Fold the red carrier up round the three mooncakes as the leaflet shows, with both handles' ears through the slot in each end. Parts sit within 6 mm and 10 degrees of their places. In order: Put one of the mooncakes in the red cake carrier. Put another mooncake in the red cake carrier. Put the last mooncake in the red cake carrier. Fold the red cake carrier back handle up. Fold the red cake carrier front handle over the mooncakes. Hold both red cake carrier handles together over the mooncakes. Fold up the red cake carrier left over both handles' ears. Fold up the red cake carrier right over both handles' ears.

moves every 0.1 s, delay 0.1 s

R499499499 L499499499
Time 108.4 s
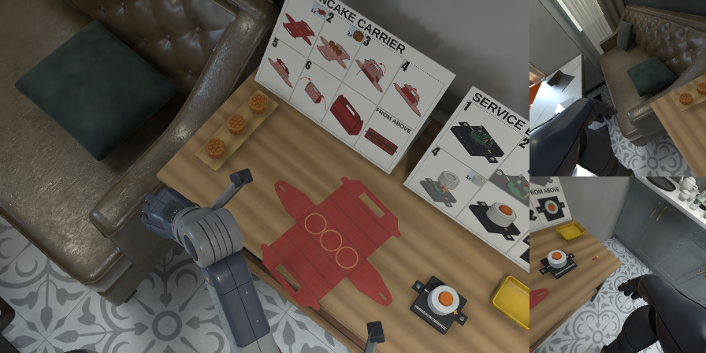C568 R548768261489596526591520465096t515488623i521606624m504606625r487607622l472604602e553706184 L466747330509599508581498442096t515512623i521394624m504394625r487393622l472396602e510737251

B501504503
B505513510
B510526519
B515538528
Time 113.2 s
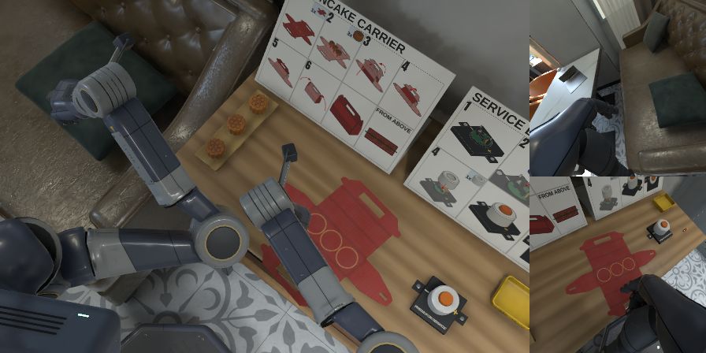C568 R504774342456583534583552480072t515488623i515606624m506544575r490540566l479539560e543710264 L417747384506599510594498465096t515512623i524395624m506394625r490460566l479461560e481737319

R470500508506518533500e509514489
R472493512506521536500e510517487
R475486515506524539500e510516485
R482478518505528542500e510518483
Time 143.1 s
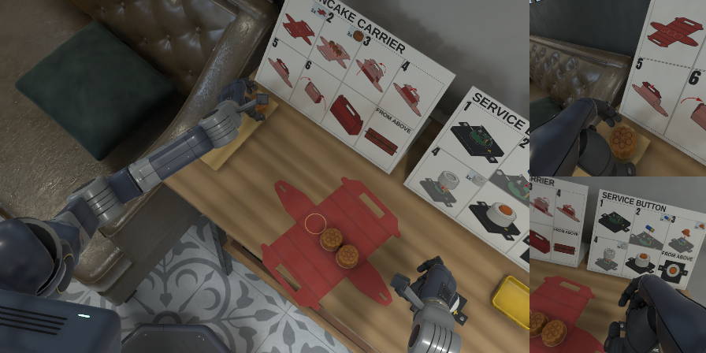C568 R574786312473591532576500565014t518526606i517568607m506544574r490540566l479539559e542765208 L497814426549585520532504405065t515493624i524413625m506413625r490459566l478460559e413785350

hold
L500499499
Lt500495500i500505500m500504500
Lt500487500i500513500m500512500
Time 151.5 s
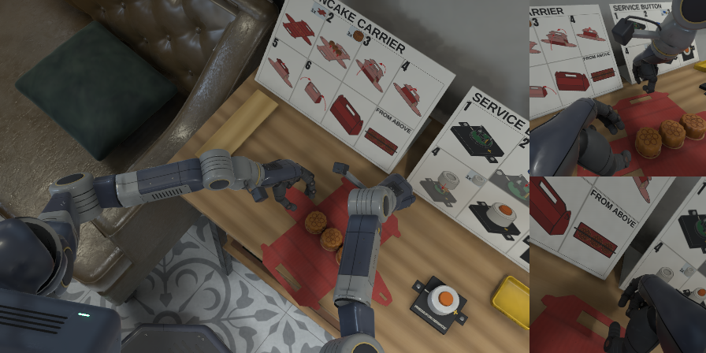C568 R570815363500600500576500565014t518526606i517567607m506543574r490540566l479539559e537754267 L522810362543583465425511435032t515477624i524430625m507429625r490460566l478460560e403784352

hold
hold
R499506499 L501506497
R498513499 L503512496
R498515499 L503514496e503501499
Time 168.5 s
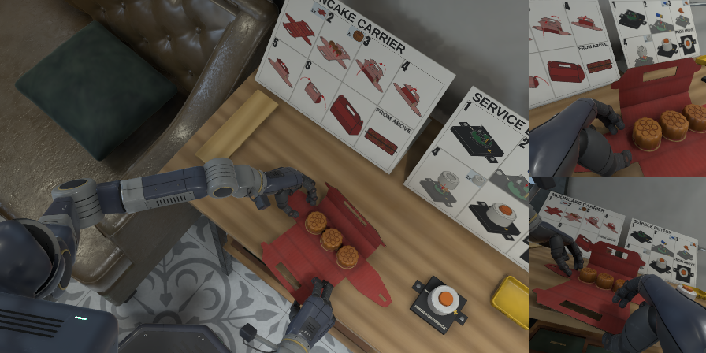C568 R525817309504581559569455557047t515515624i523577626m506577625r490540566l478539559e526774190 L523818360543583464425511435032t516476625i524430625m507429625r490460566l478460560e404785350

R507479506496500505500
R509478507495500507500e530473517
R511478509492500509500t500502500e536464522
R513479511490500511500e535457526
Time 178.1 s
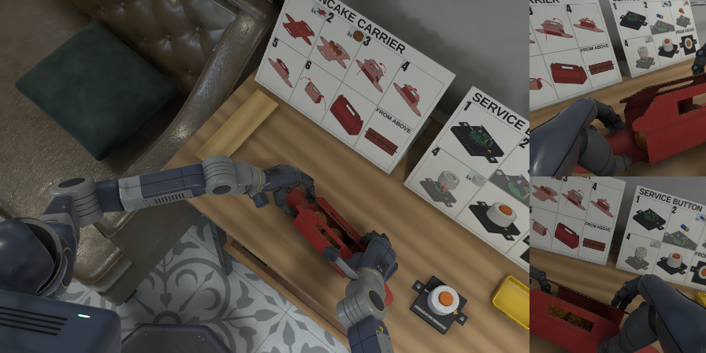C568 R551800329479592534575493565044t515509627i523567624m506569623r490541564l479539558e555725223 L522816362542584465425511435038t514481625i524430625m506427627r490460566l479461560e403785351

Rt500510497m500492498r500500497 L493494507508499510500
R500501500t501511496i499492499m500491499r500500497l500500498 L493496508509499512500
R500502500t502526490i497475496m499476496r500500497l500500498 L493497509510499513500
Rt502528490l500500498 L492498509511499513500e512484515
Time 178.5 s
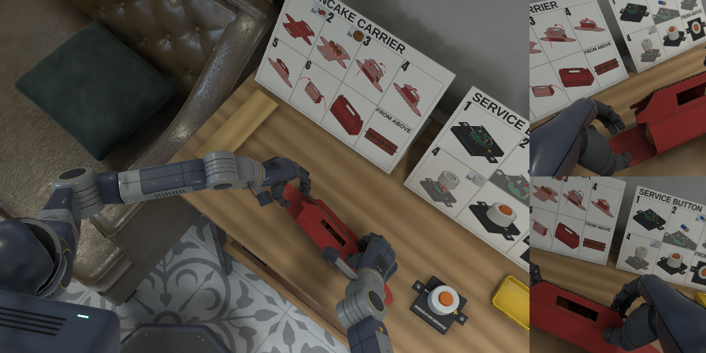C568 R551800329479592534575493565024t515521626i522559623m506561622r490540560l479540555e555726223 L519814365530592475424508435033t515478625i524430625m506430626r490460566l479461560e405781355

R499503499t502527490i497480494r500501498l500501498 L492498510511499513500
Rt500520493i497486494m498490497r499501498l500501498 L491498510510499513500
R499501499t500516495i498490496m499494499 L492498508509499512500
R499502499t500519493i497489495m498493497r499501499l500501499 L494499507508499510500
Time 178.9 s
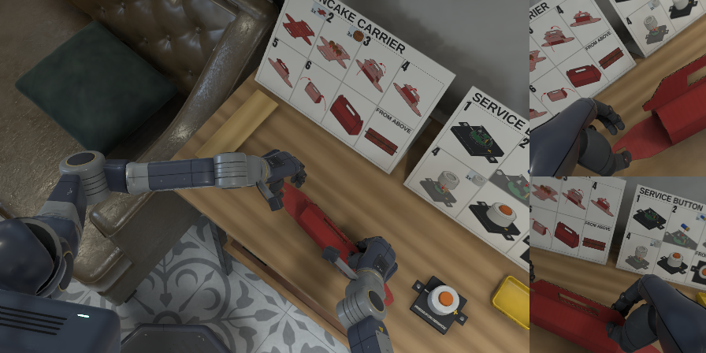C568 R552801329479592534575493565000t516531623i522545623m507545622r490541558l479541552e555726223 L515813371512599491424503435033t515477625i524430625m506430626r490460566l479461560e410774361

Rt501523491i496489494m498492496 L495499506506500508500
Rt501525490i497488493m498491495r500502499 L497499503503500504500
Rt501528489m498490495
Ri496489494
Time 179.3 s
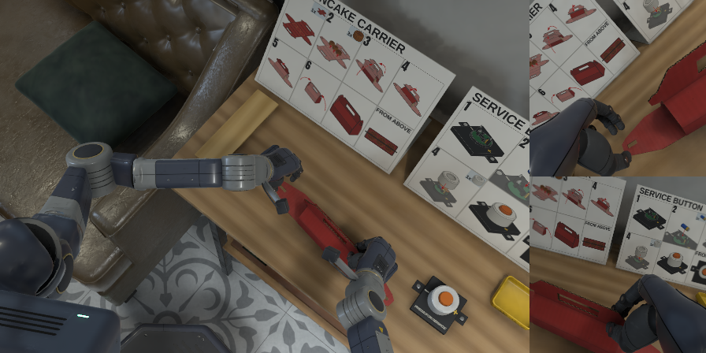C568 R552801329479592534575493565000t516530623i523544623m506544623r490542556l478542551e555726223 L512813374500600500424500434033t515477625i524430625m506430626r490460566l479461560e414771363

hold
hold
Lt500503500i499494501m500504498
Lt500514501i497483502m499517486
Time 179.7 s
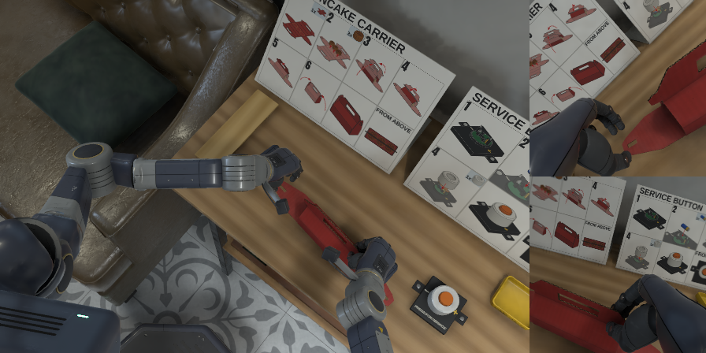C568 R551801329479592534575493565000t516531623i522544623m506544623r490543556l478542551e555726223 L512813374500600500425500434033t515477625i524430625m506430626r490460566l479461560e414771363

Lt500526500i495474500m499524469
Lt501528499i494476498m500520457
Rt500527489i496487493 Lt500521497i494482496m501510469
Lt500511498m501503484
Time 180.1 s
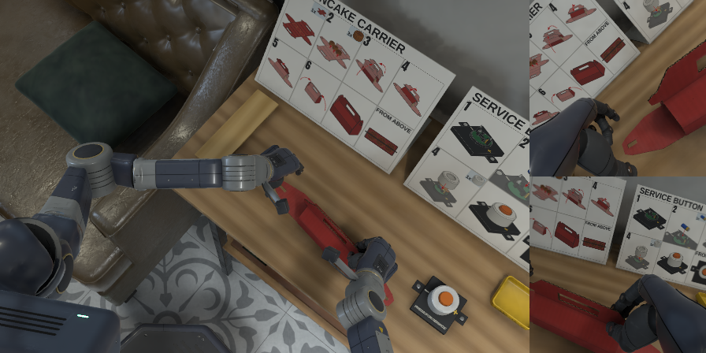C568 R551801329479592534575493565000t516531623i522545623m506544623r490543556l478542551e555726223 L512813374500600500425500434057t515501625i519404626m505455593r490460566l479461560e414771363

Lm501501494
Lm500499496
Li500499500
hold
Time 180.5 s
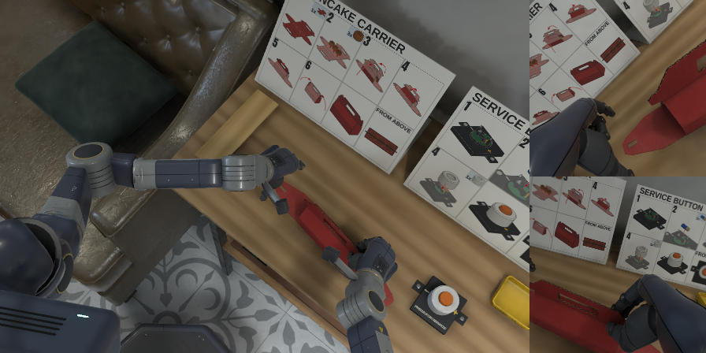C568 R551801329479592534575493565000t516531623i522544623m506544623r490543556l478542551e555726223 L512813374500600500425500434071t515512623i515395623m506457575r490460566l479461560e414771363

hold
Rt499527489i496487493m499489493
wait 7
Rt499526490i495488494
hold
hold
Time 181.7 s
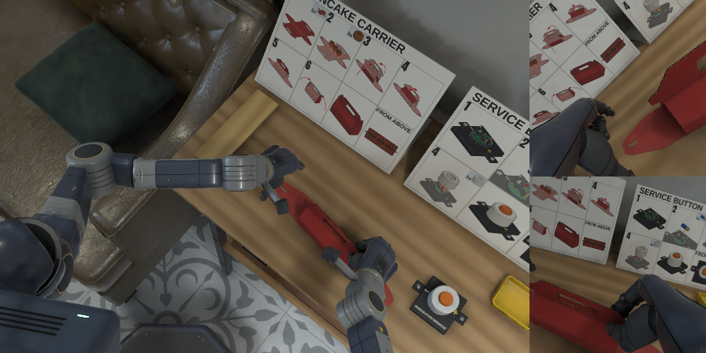C568 R551801329479592534575493565000t516531623i523544624m505543623r490543556l478542551e555726223 L512813374500600500425500434072t515512623i515394623m506456575r490460566l479461560e414771363

hold
hold
hold
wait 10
R500501501501500498500t498527490m499490494 L499501499t500488501i500514502
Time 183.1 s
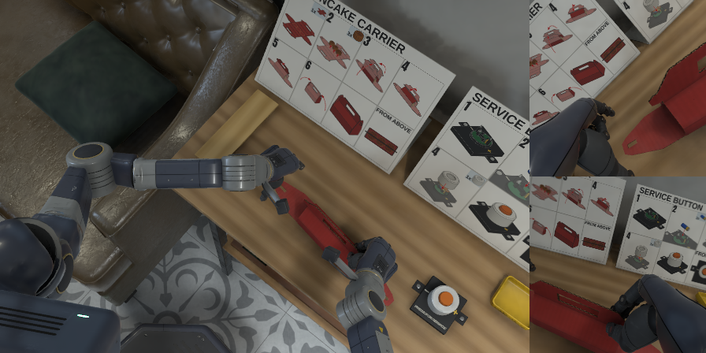C568 R551801329479592534575493565000t516530623i524543623m505543623r490543556l478542551e555726223 L512813374500600500425500434072t515512623i515394623m506456575r490460566l479461560e414771363

R501501501503500497500 L499503499t500484500i500518498
R502501501503500497500 L500504499t500486498i500515496
R502502502503500497500 L500505500t500490493i500513485
L499506500t501488485i501510485
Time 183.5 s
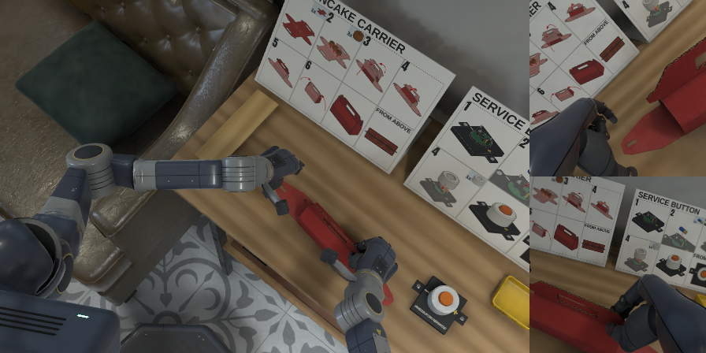C568 R552801330482591536575489565000t515530623i523543623m506543623r490543556l478542551e555729221 L512814373500600500425500434048t515497623i515412622m506456575r490460566l479461560e413772363

L499507499t501490486i500503493
L500508499t500496491i500501496
L500508499t499499499i500501499e501500500
L499507500t500497501i501506498m500500498r500499498l500500499
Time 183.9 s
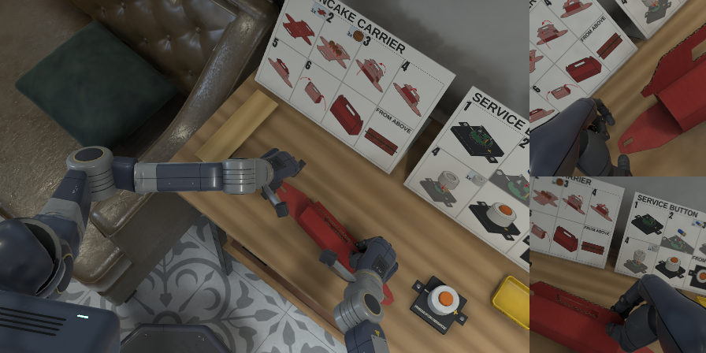C568 R553801330483591538575487565000t515530624i523543623m506543623r490543556l478542551e555731221 L512817373500600500425500434031t516485608i515421610m506456575r490460566l479461560e413773362

L499506500t500498500i500501500m500500499r500499500l501500500
L499505499t501494497i501504498m500500498r500500499l500500498
L500504499t500501498i500498500m500500501r500500501l500500501
Rt498528489i494488493 L500503500l500500501
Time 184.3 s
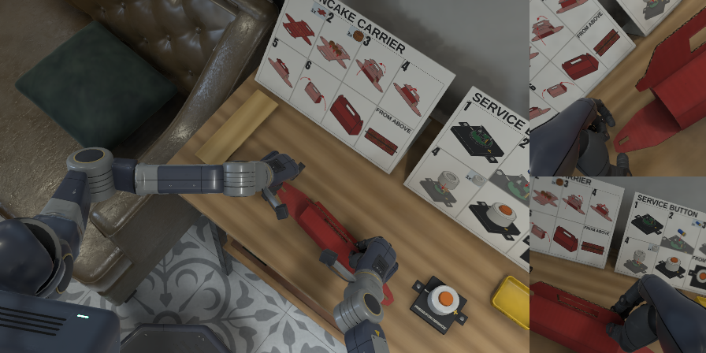C568 R553801330483591538575487565000t515530624i523543623m506543623r490543556l478542551e555731221 L512820373500600500424500434026t516482608i516425608m506456573r490460565l479461559e413773361

L499503500
L499505500
L499507500
L500507499
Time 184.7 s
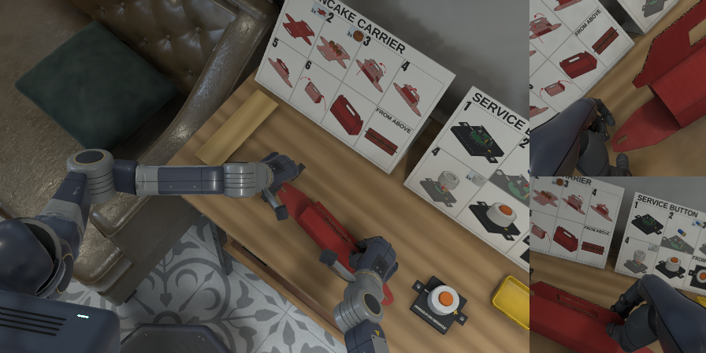C568 R552801330483591538575487565000t515530623i523543623m506543623r490543556l478542551e555731221 L512822373500600500425500434029t516484607i516423608m506456574r490460566l479461560e413774361

L500507500
Li500499500
L499504499
hold
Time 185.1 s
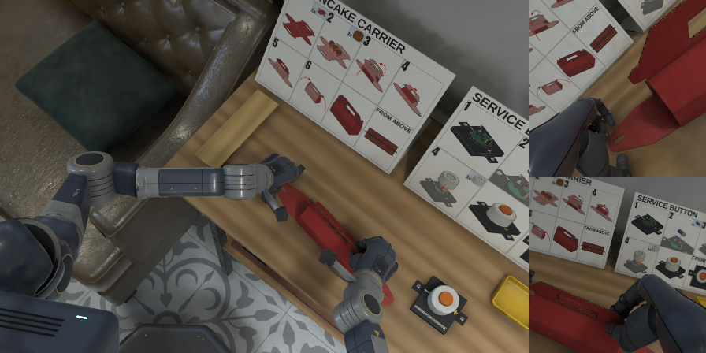C568 R552801330483591538575487565000t515530623i523543623m506543623r490543556l478542551e555732221 L512824373501600500425500434029t516484607i516423608m506456574r490460566l479461560e413775360

hold
Rt499514496i497494497m499495497
Rt500501500i500499500m500499500 Lt501501500
Rt500499500i501501501m500501500
Rt500498500i501503501m499503500 Li499499500
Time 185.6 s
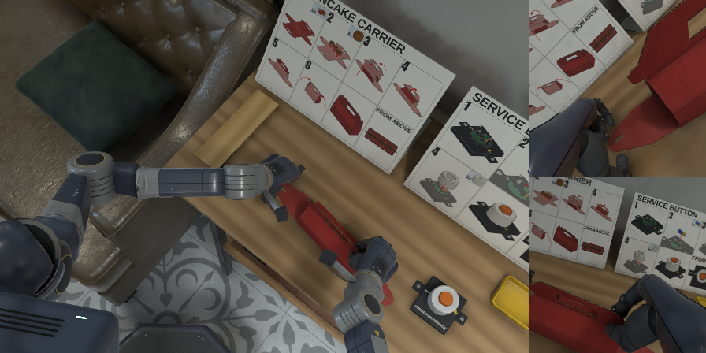C568 R553801330483591538575487565001t516528624i523544623m506543623r490543556l478542551e555732221 L512824373500600500425500434029t516484607i516423607m506456574r490460566l479461560e413775360

Rt499497499i501503500m499504500
Rt499495500i501511500m500512501r500499502l500499501 Li499498500
Rt499488500i501526500m500524502r500500504l500500503
Rt499489500i500526499m500523500r500499504l500499503
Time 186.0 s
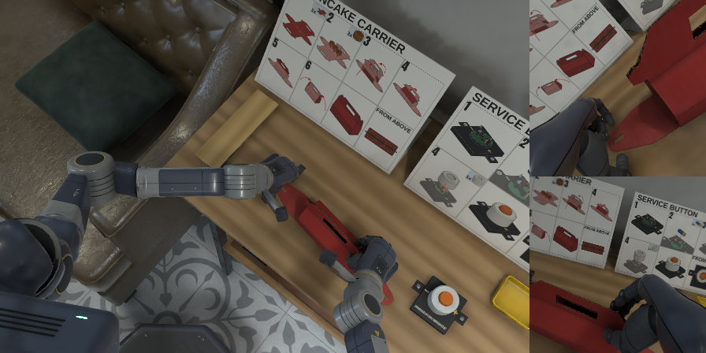C568 R553801330483591538575487565017t515521624i524552624m506553624r490542557l478541552e555732221 L512824373500600500424500434030t516484607i516422607m506456574r490460566l479461560e413775360

Rt500491500i498519499m500517500r500498506l501498506
Ri499505501m500505500r500498505
Rt500508500i500503502r500499505l501499505
Rt500517499i500498501m500495499r500500501l500500501 Li500500501
